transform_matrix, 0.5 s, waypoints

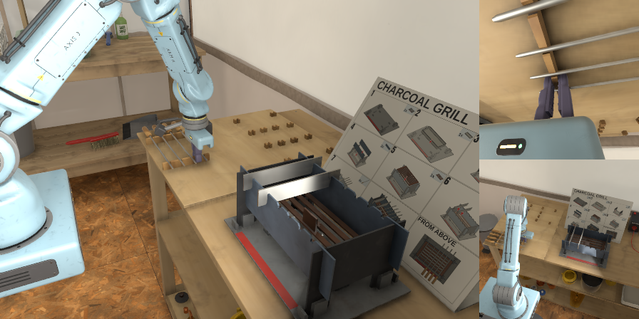R 510 143 27, 0 0 -100, -2 100 0, 8. Base. Camera 209 -739 510, 39 79 -47, 90 -44 1
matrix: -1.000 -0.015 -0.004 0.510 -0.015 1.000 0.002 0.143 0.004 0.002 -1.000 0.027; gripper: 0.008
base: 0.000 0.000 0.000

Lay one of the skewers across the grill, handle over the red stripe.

matrix: -1.000 -0.012 0.004 0.541 -0.012 1.000 -0.001 0.121 -0.004 -0.001 -1.000 0.027; gripper: 0.023
